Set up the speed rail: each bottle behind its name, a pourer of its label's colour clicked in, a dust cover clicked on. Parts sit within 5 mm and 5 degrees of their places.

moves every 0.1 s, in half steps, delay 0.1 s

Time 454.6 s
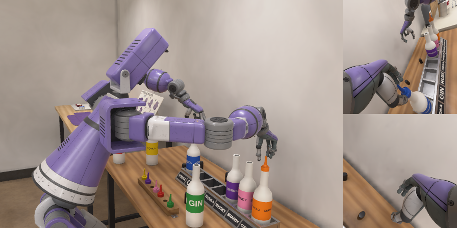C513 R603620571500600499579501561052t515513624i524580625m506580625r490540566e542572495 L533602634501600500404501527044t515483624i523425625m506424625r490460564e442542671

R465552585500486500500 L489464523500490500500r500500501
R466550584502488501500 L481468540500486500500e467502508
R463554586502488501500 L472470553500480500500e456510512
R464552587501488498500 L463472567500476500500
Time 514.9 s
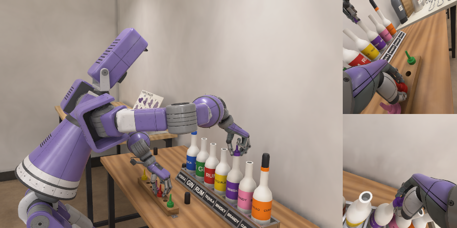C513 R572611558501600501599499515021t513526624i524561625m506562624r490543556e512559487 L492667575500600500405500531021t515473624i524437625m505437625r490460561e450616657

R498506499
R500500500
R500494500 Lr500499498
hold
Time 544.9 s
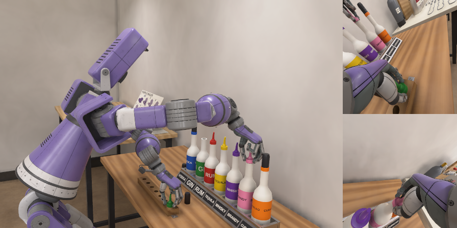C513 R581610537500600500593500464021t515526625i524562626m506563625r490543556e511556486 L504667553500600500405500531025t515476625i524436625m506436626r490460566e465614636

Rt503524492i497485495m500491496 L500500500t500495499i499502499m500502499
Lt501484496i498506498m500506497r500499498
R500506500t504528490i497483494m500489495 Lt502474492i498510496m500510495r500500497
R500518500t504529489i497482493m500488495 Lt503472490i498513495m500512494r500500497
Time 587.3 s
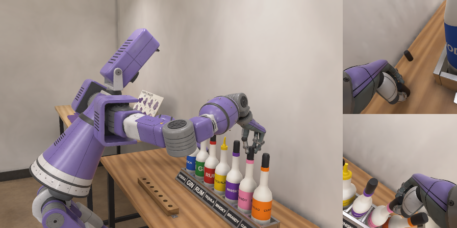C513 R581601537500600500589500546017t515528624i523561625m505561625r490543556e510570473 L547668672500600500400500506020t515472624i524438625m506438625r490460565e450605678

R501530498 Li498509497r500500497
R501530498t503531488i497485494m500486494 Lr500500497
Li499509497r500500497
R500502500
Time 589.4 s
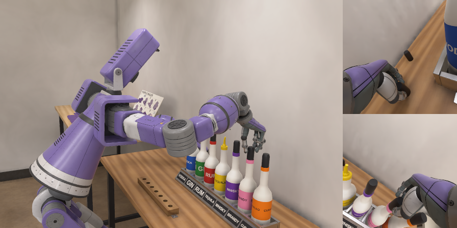C513 R581598537500600500589500546031t516522625i525568625m505568625r490542558e510570473 L547668672500600500400500506018t515471624i524438625m506438626r490457556e450605678

R462490483m501501500r500499505
R471520483r500499504
R490536493
R500540500
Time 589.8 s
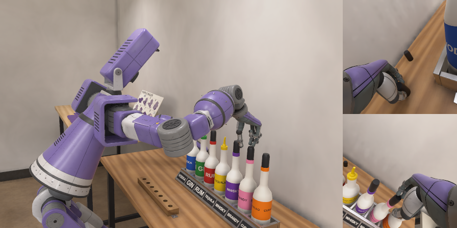C513 R575594534500600500589500546035t515521625i524571625m506571625r490541565e506569470 L547668672500600500400500506018t515471624i524438625m506438626r490457556e450605678

R501544498
R499544497i500502501m501502501
R496540498m501503502
R498522499i500503502m501504502
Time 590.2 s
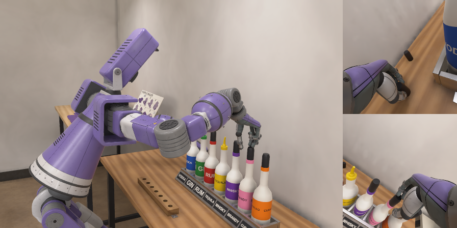C513 R576595535504600502589495546034t515521625i524570624m506570624r490541566e505570469 L546668672500600500400500506018t515471624i524438625m506438626r490457556e450605678

R499504497i500503502
R500492500m501503502
R504484502
R520486510m500501500
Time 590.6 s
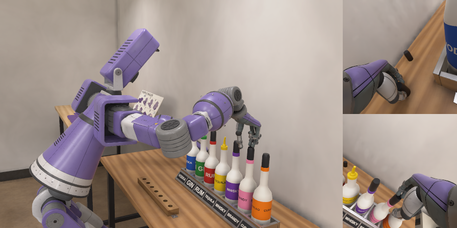C513 R575594534501600500589499546036t515521625i524573626m507573626r490541566e506570470 L547668672500600500400500506018t515471624i524438625m506438626r490457556e450605678

R536500518i500499500m499499500
R529528517i500499499m499498499
R514546507 L502500501500502500500
R502536501
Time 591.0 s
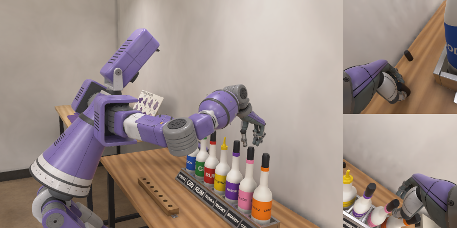C513 R580595537499600500589501546036t515521625i523572626m506573626r490541566e511570474 L547668672500600500400500506018t515471624i524438625m506438626r490457556e450605678

R498512499
hold
hold
Rt500503500i500498500m500497500
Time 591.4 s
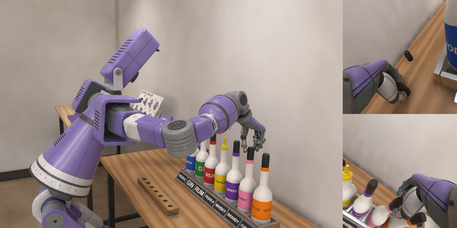C513 R580599537500600500589500546035t515521625i523572625m506572625r490541566e510571473 L547668672500600500400500507018t515471624i524438625m506438626r490457556e450605678

R500502500t500506500i500496500m500495500
Rm500495500
Rt500505500i500496500m500495500
Rt500505500i500496500m500495500
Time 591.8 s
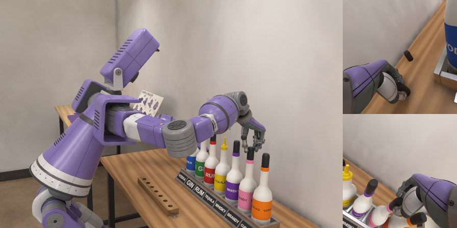C513 R580599537500600500589500546025t515527625i523568625m506566625r490541566e510571473 L547668672500600500400500507018t515471624i524438625m506438626r490457556e450605678

Rt500505500i500496500m500495500
R500496500t500500499i500496501m500499500
R500494500t500499499i500496500m500500499
Rt500506499i500499500m500497499
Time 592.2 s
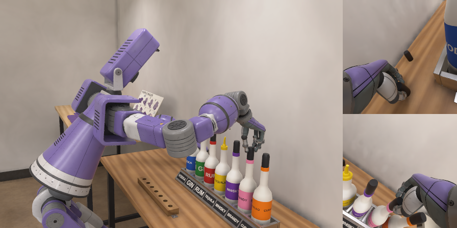C513 R580599537500600500589501546022t515527624i524564626m506565626r490541566e510571473 L547668672500600500400500507018t515471624i524438625m506438626r490457556e450605678

Rt501513497i500498498m500494498r500500498
R500498500t501516496i499496498m500493498r500500497
Ri499495498
Ri499494498m500492497r500500497
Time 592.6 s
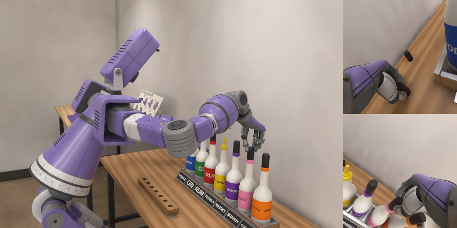C513 R580599537500600500589501546019t515530624i524565625m506564626r490541563e510571473 L547668672500600500400500507018t515471624i524438625m506438626r490457556e450605678

Rt501511498i499495499m500493498
R500502500t500504499i500499499m500498499r500500501 L498490499
R500504500t500499500i500501500m500501500 L498480499
Ri500502500m500502500 L500472500
Rt500498500i500502500m500502500 L503470499
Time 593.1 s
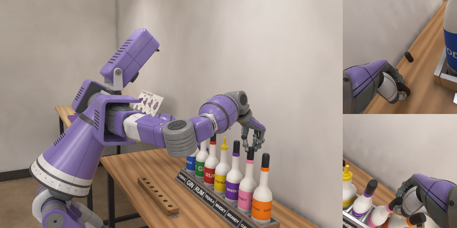C513 R580599537500600500589500546022t515528625i524566625m506566626r490541563e510571473 L547664672500600500400500507018t515471624i524438625m506438626r490457556e450604679

Rt500498500i500503500m500503500 L503462495
R500500500t500494500i500506500m500506500 L502454487
R500492500t500489500i500511501m500511500r500500502e500492500 L502442479e503472513
R500484500t500488500i500512501m500512500 L505432469500502500500
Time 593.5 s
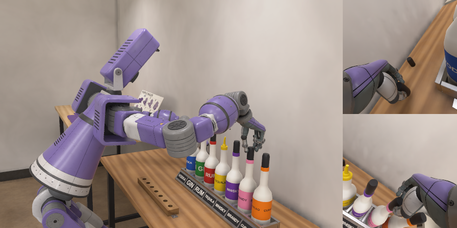C513 R580599537500600500589501546031t515524625i524571625m506570626r490541563e510571473 L547657670500600500400500507018t515471624i524438625m506438626r490457556e449601680

R500478500i500508500r500500502 L506420462
R498478499 L508408457500504500500
R496478489 L508400453t502479494i498510497
R493480478 L509398451499504502500t502481494i498509497
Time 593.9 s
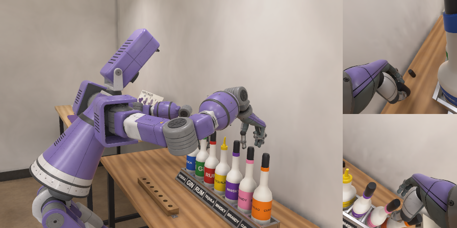C513 R580595537500600500589500546051t515514625i524580625m507581626r490541565e510569474 L549639662500600500400500509018t515471624i524438625m506438626r490457556e451595682

R489482465 L508400453e527452496
R485484454500498500500 L508400453500504500500e528448494
R481482441 L507400452
R478480433 L507400450500504500500
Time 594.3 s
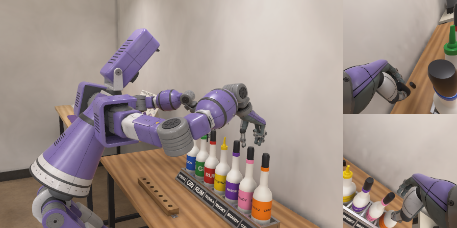C513 R578591529500600500589500547052t515514625i524581625m507581626r490541566e506569470 L550617651500600500401500512018t516471624i524438625m506438626r490457556e457585681

R481482436 L508406448
R484484447500498500500 L512414441499504502500
R489490461 L514428433499506502500
R492492471 L515440422500506500500
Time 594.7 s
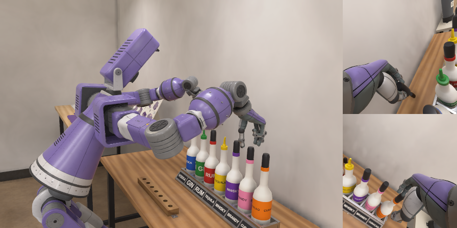C513 R574587516500600500588500547052t515514625i524581625m507581626r490541566e498569465 L552598640500600500401500514018t516471624i524438625m506438626r490457556e464576677

R495496484 L517454412500506500500e542464456
R498498495 L520462403500508500500
L522472395500510500500
L520478394501510498500
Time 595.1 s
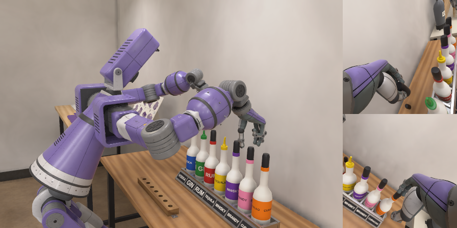C513 R573586514500600500588500547052t515514625i524581625m507581626r490541566e496569463 L556589621499600500402499519018t516471624i524438625m506438626r490457556e474568667

L520482394501508498500
L519482391498508499500
L518492390498510499500e534482428
L514502397500508500500e524474436
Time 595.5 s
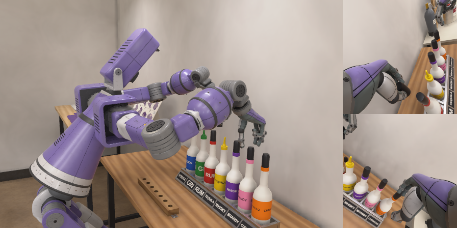C513 R573586514500600500588500547052t515514625i524581625m507581626r490541566e496569463 L560585598499600500403500526018t516471624i524438625m506438626r490457556e483564653

Re499502502 L509508412500506500500e516468446
Re498502499 L506510427500506500500e509468455
L502510443e503470468
L500512460e503480477
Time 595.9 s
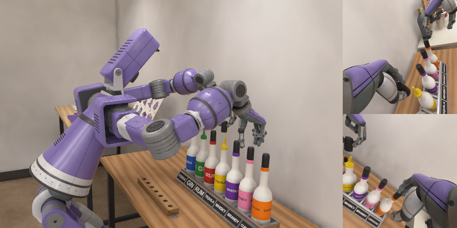C513 R573586514500600500588500547052t515514625i524581625m507581626r490541566e496569463 L562587580499600500405499531018t516471624i524438625m506438626r490457556e487558640

L501508480e501492489
L501502494499502497500e501494498
hold
hold
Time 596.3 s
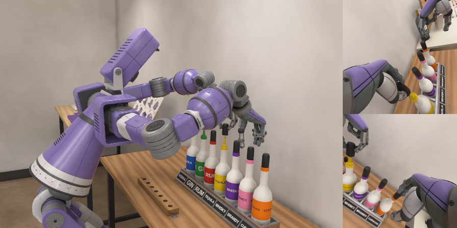C513 R573587514500600500588500547052t515514625i524581625m507581626r490541566e496568463 L562588576500600500405500531018t516471624i524438625m506438626r490457556e488555637

hold
hold
L500508500
L502520501e497498505
L502534501e496496507
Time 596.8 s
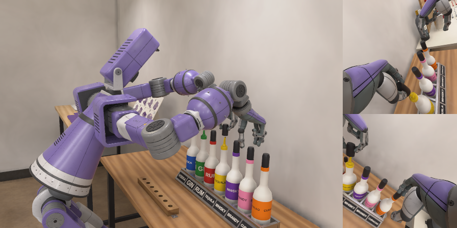C513 R573586514500600500588500547052t515514625i524581625m507581626r490541566e496568463 L562589576500600500405500531018t516471624i524438625m506438626r490457556e488555637

L501540503
L500540500
L500538500
L500528500
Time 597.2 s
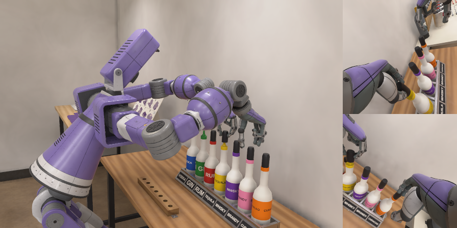C513 R573586514500600500588500547052t515514625i524581625m507581626r490541566e496569463 L562597576500600500405500531018t516471624i524438625m506438626r490457556e488557639

L500518500
hold
hold
L500500500
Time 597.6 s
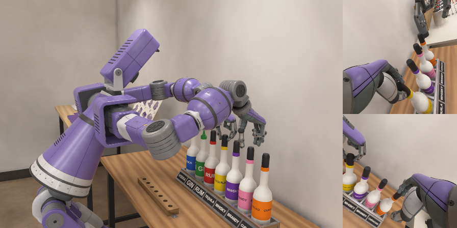C513 R573586514500600500588500547052t515514625i524581625m507581626r490541566e496569463 L562600576500600500405500531018t516471624i524438625m506438626r490457556e488559639

hold
L500502500t501480494i499510497
L500510500t501478493i499511496m499511495
L500520500
L500526500t502477492m499512495
L500530500t502473491i497511496m500512495
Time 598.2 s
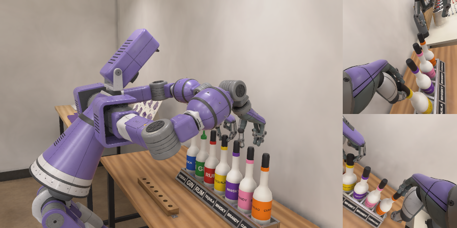C513 R573586514500600500588500547052t515514625i524581625m507581626r490541566e496569463 L562601576501600500405501531017t515472624i525439625m505439625r490457556e488560640

Lt503470488i497512496m500514494
Lt504468488i497513496m500515494
L502512501
L502502501
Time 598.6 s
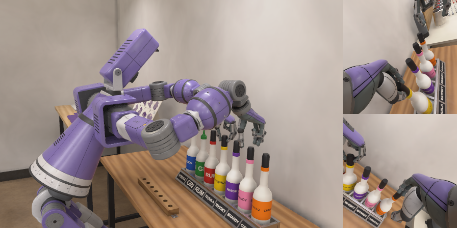C513 R573586514500600500588500547052t515514625i524581625m507581626r490541566e496569463 L562602576501600500405501531017t515471624i524439625m505439625r490457556e488560640

L502496501
L500492500
L500492500t503472489i498512495m500514493
Lt502476491i498511496m500512494e501490498
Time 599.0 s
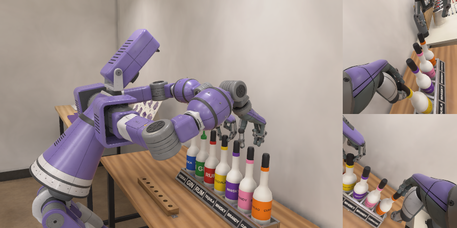C513 R573587514500600500588500547052t515514625i524581625m507581626r490541566e496569463 L562601576500600500405500531018t515471625i524438625m506439625r490457556e488560640

Lt502473490i497512496m500514494
Lt503470488i497514495m499515493
Lt503469487
Lm499516492
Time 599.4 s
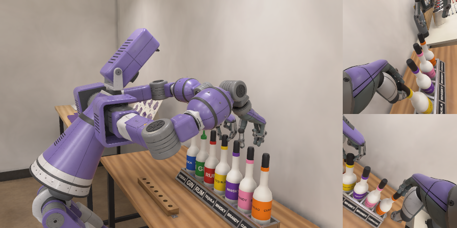C513 R573587514500600500588500547052t515514625i524581625m507581626r490541566e496569463 L562601576500600500405500531017t515471624i524438625m505439625r490457556e488559640

hold
Li497515494
R496498500 Lt501480494i498510497m501510496
R486492502500498500500 L498500499t500495499i500502499m501502499
